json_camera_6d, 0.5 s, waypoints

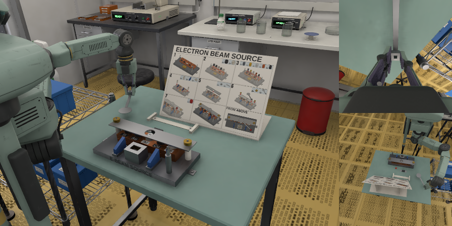R -184 -105 1319, 5 87 49, -100 4 4, 20. Base. Camera 595, -5 -87 -49
{"arm": {"position": [-0.184, -0.105, 1.319], "rotation": [-0.020, 0.495, -0.869, -0.998, 0.036, 0.043], "gripper": 0.020}, "base": [0.000, 0.000, 0.000]}

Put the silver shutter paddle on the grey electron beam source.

{"arm": {"position": [-0.152, -0.089, 1.210], "rotation": [-0.474, 0.451, -0.756, -0.879, -0.192, 0.436], "gripper": 0.010}, "base": [0.000, 0.000, 0.000]}
